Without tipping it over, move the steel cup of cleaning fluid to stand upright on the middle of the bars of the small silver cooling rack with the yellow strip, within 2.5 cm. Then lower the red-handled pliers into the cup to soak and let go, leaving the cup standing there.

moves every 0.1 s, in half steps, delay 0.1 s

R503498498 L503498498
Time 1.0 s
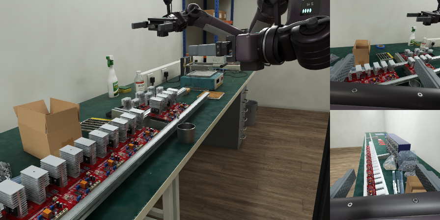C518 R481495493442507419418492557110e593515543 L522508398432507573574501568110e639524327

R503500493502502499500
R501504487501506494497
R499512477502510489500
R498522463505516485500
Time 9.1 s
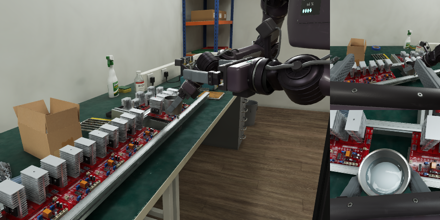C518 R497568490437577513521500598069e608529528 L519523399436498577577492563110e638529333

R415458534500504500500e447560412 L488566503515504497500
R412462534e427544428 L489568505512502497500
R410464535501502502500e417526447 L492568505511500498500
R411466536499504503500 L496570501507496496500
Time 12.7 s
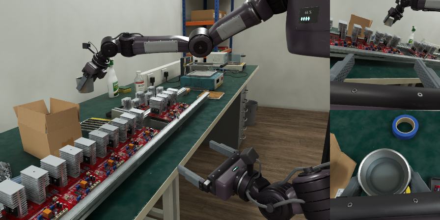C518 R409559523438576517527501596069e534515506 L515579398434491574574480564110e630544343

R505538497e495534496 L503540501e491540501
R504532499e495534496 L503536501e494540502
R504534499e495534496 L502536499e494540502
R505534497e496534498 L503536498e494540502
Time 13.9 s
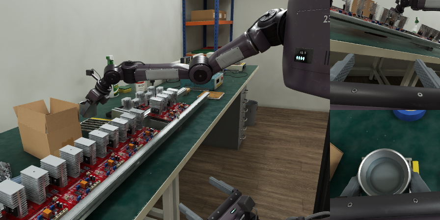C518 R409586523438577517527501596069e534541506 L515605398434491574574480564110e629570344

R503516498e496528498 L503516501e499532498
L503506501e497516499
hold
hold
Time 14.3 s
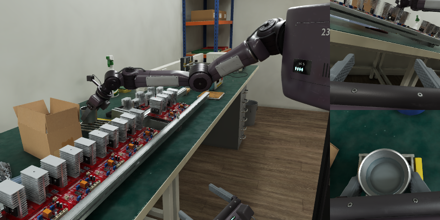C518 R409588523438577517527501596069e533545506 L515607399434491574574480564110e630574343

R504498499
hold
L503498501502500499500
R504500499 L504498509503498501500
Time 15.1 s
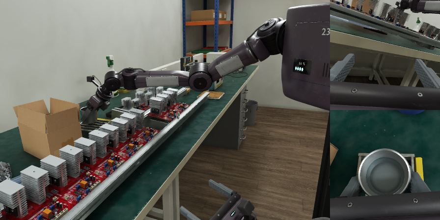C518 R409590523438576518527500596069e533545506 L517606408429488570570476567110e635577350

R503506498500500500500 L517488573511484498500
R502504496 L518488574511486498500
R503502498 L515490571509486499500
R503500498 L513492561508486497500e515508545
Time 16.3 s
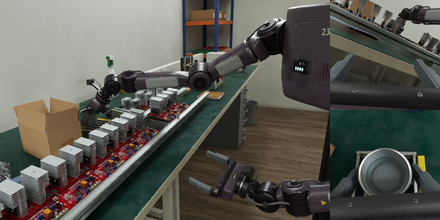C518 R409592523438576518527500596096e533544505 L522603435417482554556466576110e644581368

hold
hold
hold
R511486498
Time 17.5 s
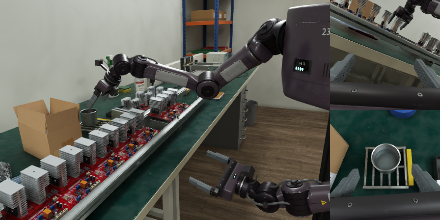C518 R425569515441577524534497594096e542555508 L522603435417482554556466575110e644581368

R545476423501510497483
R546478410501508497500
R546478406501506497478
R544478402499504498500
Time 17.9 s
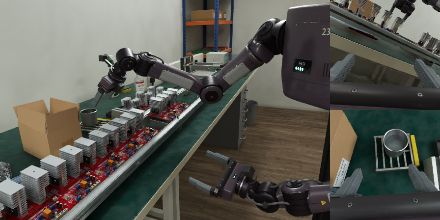C518 R433565499443578528539496592072e544559503 L522603435417482554556466575110e644581368

R544480402499504498491
R541482402498502497500
R541482402496502498492
R540486400495502496500e490498466
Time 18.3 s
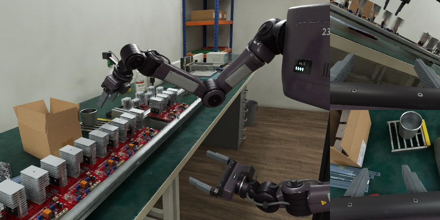C518 R444560475445579528542497591053e543560496 L522603435417482554556466575110e644581368

R539492398496500493491
R537496399495500492500
R536500402495500492497
R531502415495498492500
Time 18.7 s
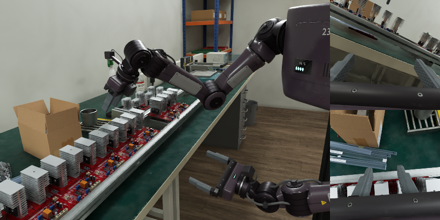C518 R452560452450583525542498591041e541559487 L522603435417482554556466575110e644581368

R524502431493498493500
R518502450494500494500
R512504468497500495500
R507500481
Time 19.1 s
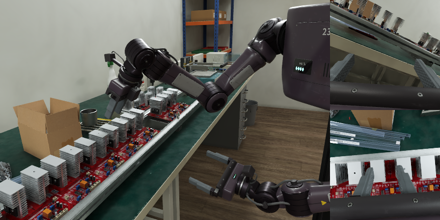C518 R456561441454586522542500591041e540559480 L522603435417482554556466575110e644581368

R505498490
hold
R502500499
hold
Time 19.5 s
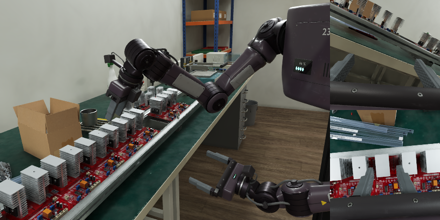C518 R456561439454586521542500591041e540559479 L522603435417482554556466575110e644581368

hold
hold
hold
hold
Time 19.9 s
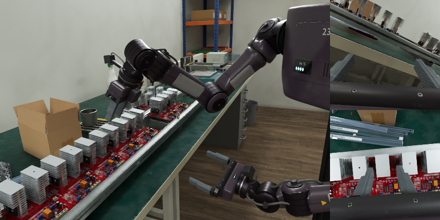C518 R456561439454586521542500591041e540559479 L522603435417482554556466575110e644581368

R501498502
hold
hold
hold
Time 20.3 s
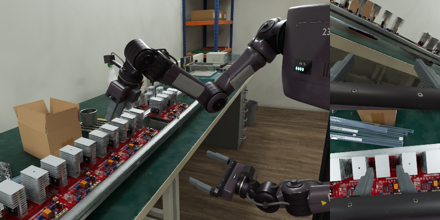C518 R456561439454586521542500591041e540559479 L522603435417482554556466575110e644581368

R499510498
R494524499
R493538500
R491546501497500499500
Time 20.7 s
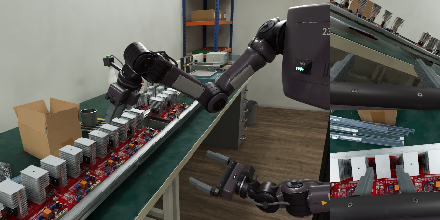C518 R454566439454586521542500591041e541559480 L522603435417482554556466575110e644581368

R491542501
R494530502
R498520501
R501512502
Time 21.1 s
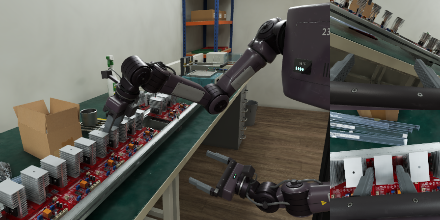C518 R453573440455587520542501591041e542561481 L522603435417482554556466575110e644581368

hold
hold
R502498499500500500460
hold
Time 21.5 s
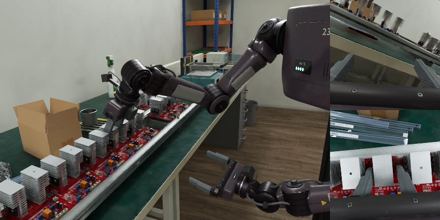C518 R453575440455587520542501591041e542561481 L522603435417482554556466575110e644581368

hold
hold
hold
hold
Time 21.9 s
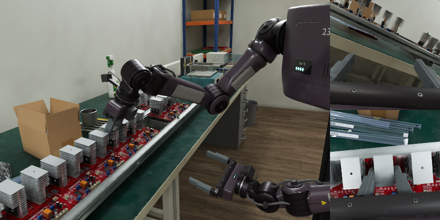C518 R452575440455587520541500591031e542561481 L522603435417482554556466575110e644581368

hold
hold
R508498512
R514498525
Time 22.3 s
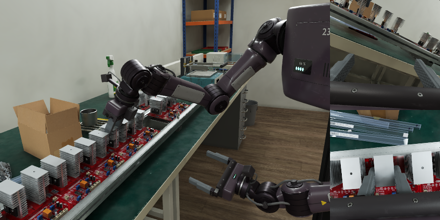C518 R453575440455587520541501591031e543562482 L522603434417482554556466575110e644581368

R521498539
R525498548
R528500553
R527498552
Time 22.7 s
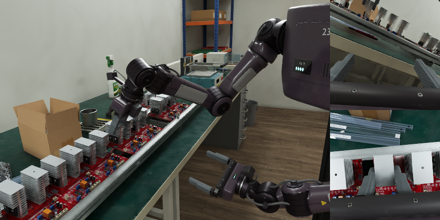C518 R457574449455587520541501591031e548566487 L522603435417482554556466575110e644581368

R527498552
R525498553503500501500
R525498553e526514529
R526498550e527514523
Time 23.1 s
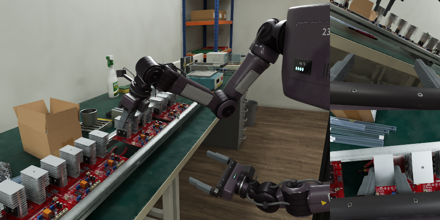C518 R462575462454587520541500591031e555570492 L522603435417482554556466575110e644581368

R525498548e528514517
R523498547e526512514
R521498539e521510510
R517498530e514506507
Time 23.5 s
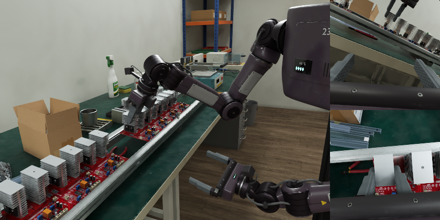C518 R467575471454587520541500591031e561574495 L522603434417482554556466575110e644581368

R512498518e508504505
R508498512500500500511e502500503
hold
hold
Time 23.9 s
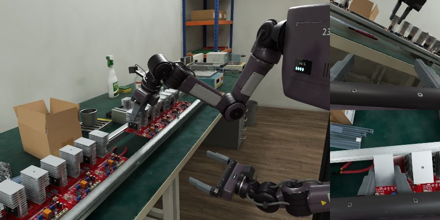C518 R468575474454587520541501591031e563574496 L522603435417482554556466575110e644581368

hold
R502498499
hold
hold
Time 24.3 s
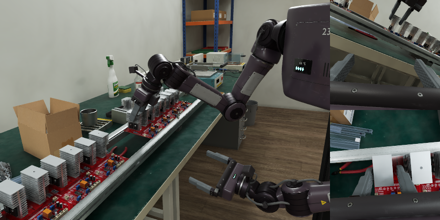C518 R468575475454587520541500591042e563574497 L522603435417482554556466575110e644581368

hold
hold
R502498496
hold
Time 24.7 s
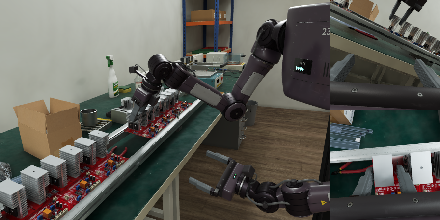C518 R468575475454587520541500591042e563574496 L522603435417482554556466575110e644581368

hold
hold
R502494499 L502494499
R502482499e496484498 L502484499e497486499
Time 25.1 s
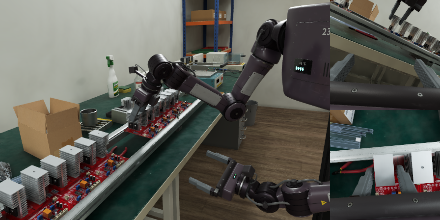C518 R468575474454587520541500591042e562574496 L522603435417482554556466575110e644581368

R502466499e497466499 L502468499e497468499
R502454499e497456499 L503454501e498458501
R504446499e493454497 L503446501e502458499
R504448499e493456497 L502450499e500460500
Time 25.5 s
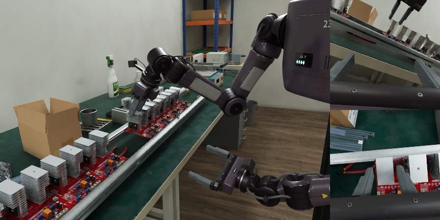C518 R468565474454587520541500591042e562566496 L522593435417482554556466575110e644573368

R502458499e496458498 L502458499e497460499
R502462499e497458499 L502462499e497460499
R502460499e497458499 L502460499e498460501
R502458499e497458499 L502458499e498460501
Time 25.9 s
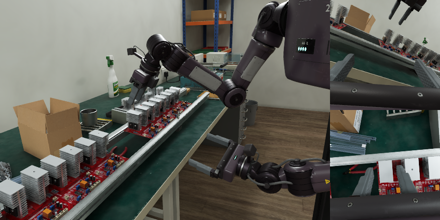C518 R468557474454587520541500591042e562557496 L522585435417482554556466575110e644564368

R502460499e497458499 L503460501e497460499
R504470499e502460503 L502470499e494460502
R504484499e502476503 L502486499e495476503
Le497494502
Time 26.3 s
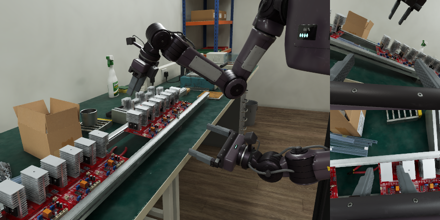C518 R468550474454587520541500591042e563549496 L522578435417482554556466575110e643556368

hold
hold
R502496499
R502496499500500500497
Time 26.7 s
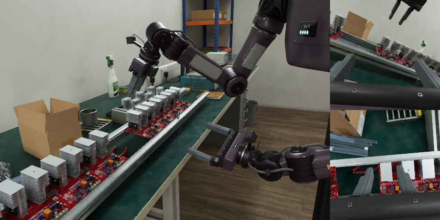C518 R468550474454587520541500591042e563549496 L521578435417482554556466575110e644556368

R501500494500504500500
R499504491498508501500
R497508485494516502500
R496514479489524502497
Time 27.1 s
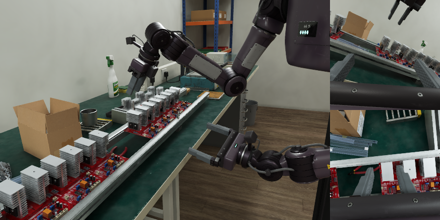C518 R467551473455587521547503588039e561549497 L522578435417482554556466575110e644556368

R494518473489530502500
R494520473489532502500
R494520476489534502500
R494520476488534503496
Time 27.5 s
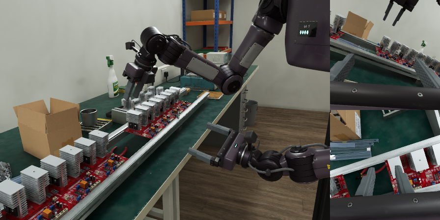C518 R466555468459588524565509576036e557546497 L522578435417482554556466575110e644556368

R496520476487534502500
R497520478488534500500
R496522479488532500500
R497522481488532500496
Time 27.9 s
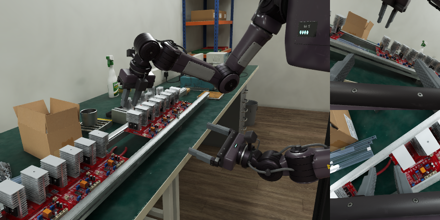C518 R464560463465590526582516555032e553544494 L522578435417482554556466575110e644556368

R497520481488534500500
R498520482488534500500
R498520482490534499500
R498520482490534499496
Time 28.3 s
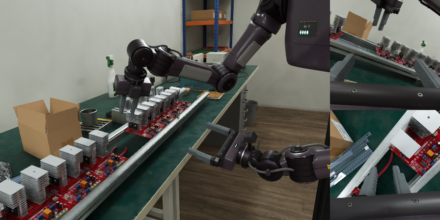C518 R463566458473593526594520526028e550543490 L522578435417482554556466575110e644556368

R499520484490534499500
R499520484490534499500
R499518484490534499500
R497516485490534499500
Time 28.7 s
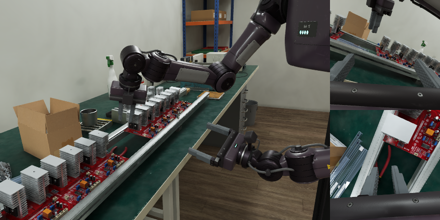C518 R462571455481595525598520499024e548541486 L522578435417482554556466575110e644556368

R498516487492534498500
R498514489492534498500
R501512490493528497500
R499508491496524498500
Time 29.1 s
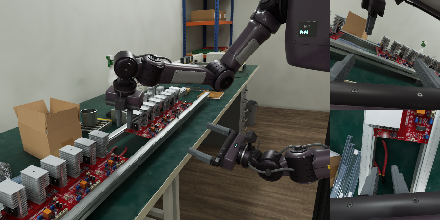C518 R461575452489597523595517473024e546539481 L522578435417482554556466575110e644556368

R501506494497518499500
R502502496497512499500
R502500499
R502500499500504500500
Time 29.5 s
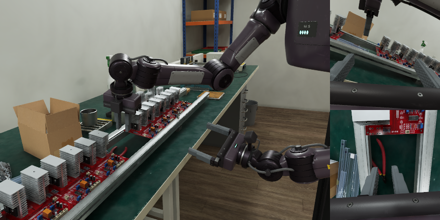C518 R461576451492597522592516464024e544538479 L522578435417482554556466575110e644556368

hold
hold
hold
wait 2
R502498503
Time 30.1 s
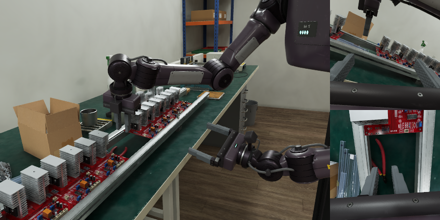C518 R461576451493597522591516462024e544538479 L522578435417482554556466575110e644556368

hold
hold
hold
R503508501
R502520503
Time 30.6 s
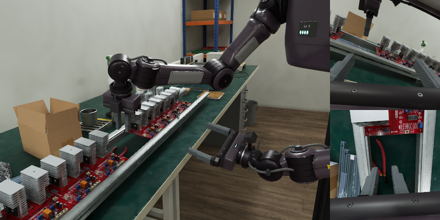C518 R461577452493597522591516462024e545538479 L522578435417482554556466575110e644556368

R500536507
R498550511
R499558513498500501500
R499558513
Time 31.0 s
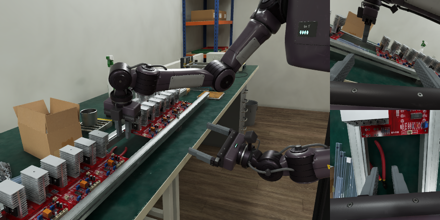C518 R460588454493597522591515462024e547540478 L522578435417482554556466575110e644556368

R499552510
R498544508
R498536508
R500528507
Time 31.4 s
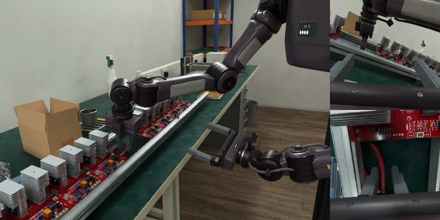C518 R460598456493597522591515462024e548541477 L522578435417482554556466575110e644556368

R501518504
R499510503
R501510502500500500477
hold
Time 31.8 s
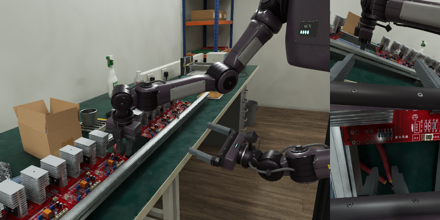C518 R459601457492597521591516462024e548540476 L522578435417482554556466575110e644556368

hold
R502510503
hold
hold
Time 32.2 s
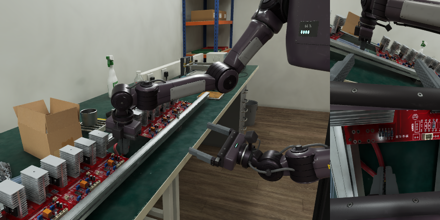C518 R459600456492597521591516462000e547540476 L522578434417482554556466575110e643556368

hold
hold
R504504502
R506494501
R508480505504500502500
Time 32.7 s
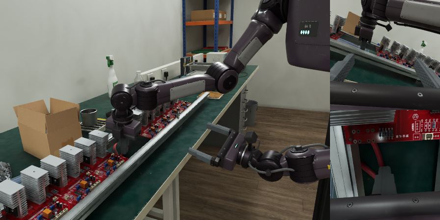C518 R459600457492597521591516462000e548541477 L521578435417482554556466575110e643557368

R510466508506500506521
R511468510505500508500
R509480511504500507500
R505488508503500505500
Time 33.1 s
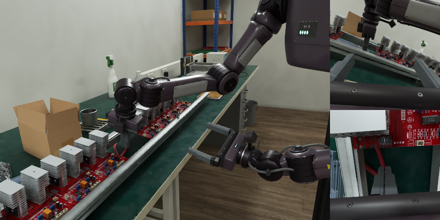C518 R461594459487596525590522463015e550543481 L522578435417482554556466575110e644556368

R502492503
hold
R503496501
hold
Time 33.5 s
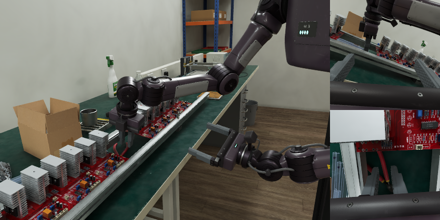C518 R461594459486596526590523463021e550543482 L522578435417482554556466575110e644556368

hold
R502508511501500502500
R503518519
R504526524
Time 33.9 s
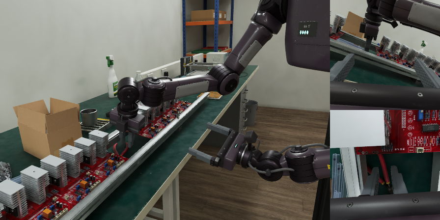C518 R461596462486595526590524463021e551544483 L522578435417482554556466575110e644556368

R504530524
R501524516
R500516507
R503508501501500497500
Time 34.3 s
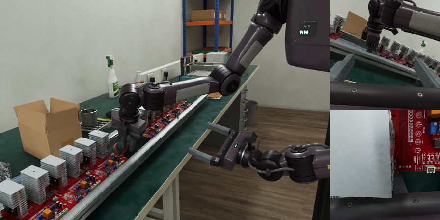C518 R461601465486595526590523463021e552544484 L522578435417482554556466575110e644556368

R504504499498500494500
R507504500496500491500
R509506499496500486500
R509506499496500486500
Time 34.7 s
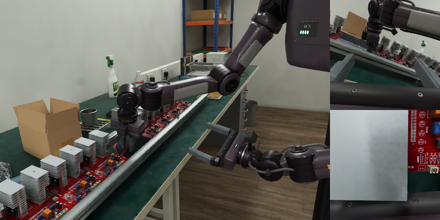C518 R461601465493597524591516463022e550543482 L522578435417482554556466575110e644556368

R511508498496500491500
R511508498498500494500
R509508499498500494500
hold
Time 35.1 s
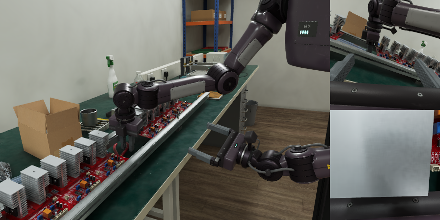C518 R461601465495597523592513463022e549542481 L522578435417482554556466575110e644556368

R511510498499500496478
hold
hold
R509510499499500498500
hold
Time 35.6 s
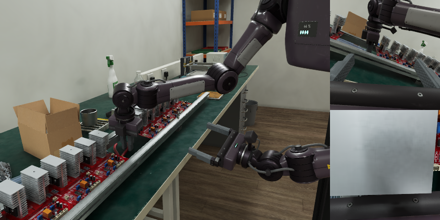C518 R461600465495597523592513463009e549542481 L522578435417482554556466575110e644556368

hold
hold
hold
R508506497
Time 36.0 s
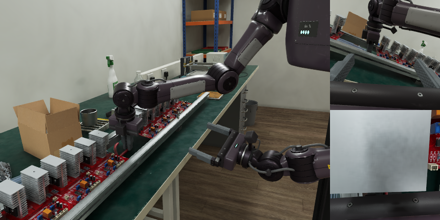C518 R461600465495597522592513463008e549542480 L522578435417482554556466575110e644556368

R509498492
R514496477
R517496460
R520496454
